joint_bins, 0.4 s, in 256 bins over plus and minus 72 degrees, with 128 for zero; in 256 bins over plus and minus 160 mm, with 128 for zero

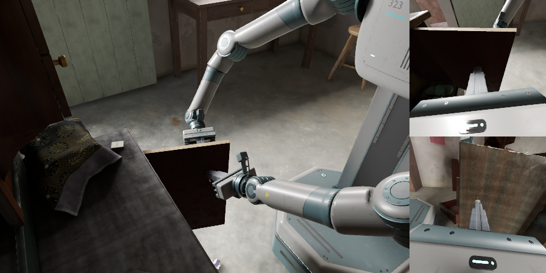R joints 36 52 -98 53 18 71 -151, 494 -341 507, 33 93 -16, 94 -34 0, 0. L joints 64 7 -116 78 42 2 25, 536 -234 564, 8 -86 -50, -100 -9 0, 0. Torso joints 567. Camera 894 341 1268, -39 -68 -62, -86 50 0

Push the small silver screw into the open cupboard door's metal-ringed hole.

130 134 127 135 124 121 131 1 135 135 125 135 129 131 130 1 128
